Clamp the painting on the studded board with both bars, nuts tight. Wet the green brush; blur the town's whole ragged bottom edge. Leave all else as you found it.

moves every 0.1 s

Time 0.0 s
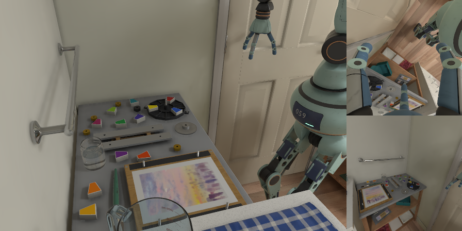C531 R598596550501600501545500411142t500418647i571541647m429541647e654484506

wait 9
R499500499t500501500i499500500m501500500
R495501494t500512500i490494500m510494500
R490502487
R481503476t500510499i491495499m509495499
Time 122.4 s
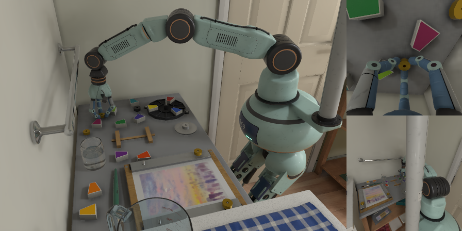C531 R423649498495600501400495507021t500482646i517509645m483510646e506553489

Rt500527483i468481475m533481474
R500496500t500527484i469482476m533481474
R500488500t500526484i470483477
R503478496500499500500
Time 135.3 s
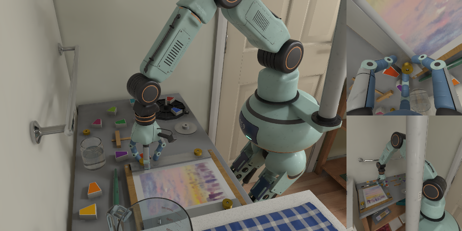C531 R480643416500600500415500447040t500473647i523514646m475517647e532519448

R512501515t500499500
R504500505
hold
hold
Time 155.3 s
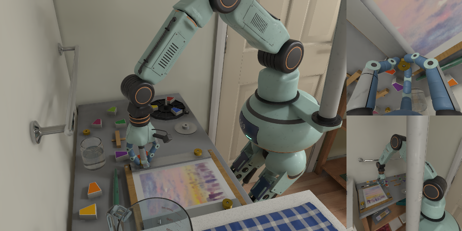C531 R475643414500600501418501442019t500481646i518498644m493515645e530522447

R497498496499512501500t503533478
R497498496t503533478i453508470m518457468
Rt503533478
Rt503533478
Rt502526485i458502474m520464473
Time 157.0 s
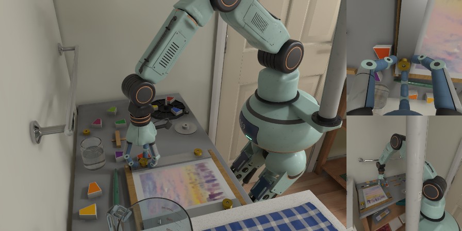C531 R475643414500600500489500401037t500473646i523513646m477514647e530521447

R500500500500479500500
hold
hold
hold
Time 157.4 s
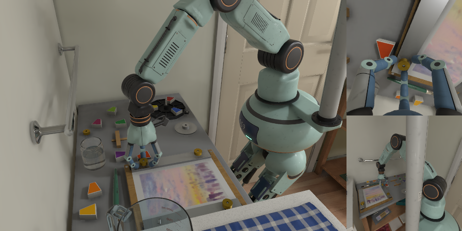C531 R475643414500600500514500401038t500473646i523513646m477514647e530522447

R499500500500501501500t500504500i496498500m505497500
R499499500
R500499500500501500500t500504500i496498500m505497500
Rt500504500i496498500m505497500
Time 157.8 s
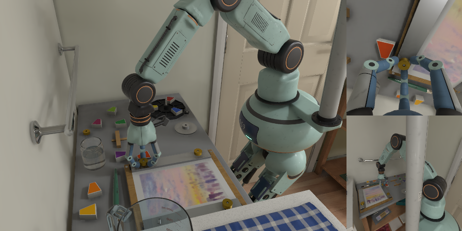C531 R475643414500600500513500401028t500478646i519511646m482511647e531521447

R500500500500501500500t500504500i496498500m505497500
Rt500504500i496498500m505497500
R500500500500501500500t500501500i499499500m502499499
Rt500512494i484491491m517490490
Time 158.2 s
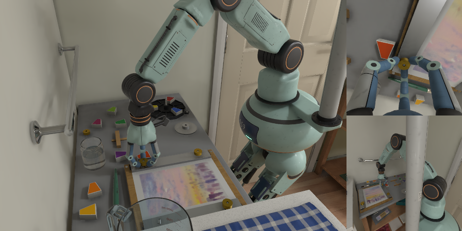C531 R475643414499600500512500401024t500480647i518510647m484510648e531521447

R500501498500504500500t500524486i471483479m530482477
R500500496500510500500t500531479i463478467m538478465
R500499496500522500500t500531480i464480470m536478468
R499499497500530500500m534478469
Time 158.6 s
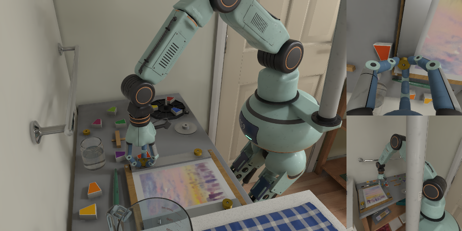C531 R475643413500600501488501401019t500480646i518506645m490511645e530522447

R500499497499522500500i463483470m531476470
R501499497499509500500i460485469m528475472
Ri459487469m526474472
Ri459488469m525473473
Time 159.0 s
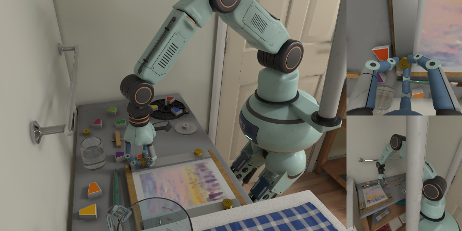C531 R474643414500600501476501403020t500480646i519504645m492511645e530522447

R502499496499504500500
R502499497499517500500i458488469m525472473
R501499497500529500500i458489469m524471473
R502500496500523500500t501532480i457490469m522469473
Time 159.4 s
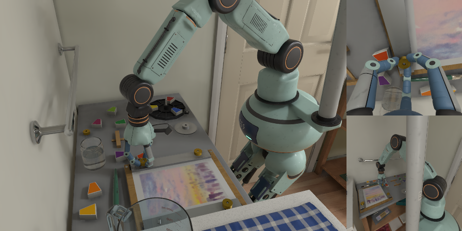C531 R474643414500600501457501410021t500480646i521501645m494512644e530522447

R503499496499511500500t501532479i455493468m520468473
Rt500531480i457488469m527476471
hold
R504500494499504500500
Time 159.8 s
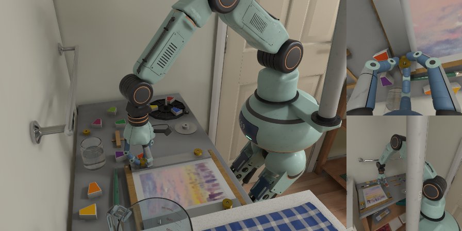C531 R474643414500600501449500414020t500481645i524499645m494510644e530522447

R504499495500514500500
R504499495500522500500
R504499494499517500500
hold
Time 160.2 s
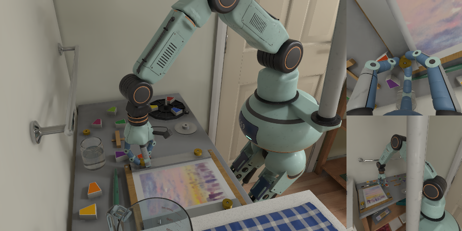C531 R474643415500600501433501426022t500481645i524496645m497513643e530522447

hold
Ri459492472m526474471
Rt500524487i470490480m523479479
R502499496499497500500t500509496i488497495m509492494
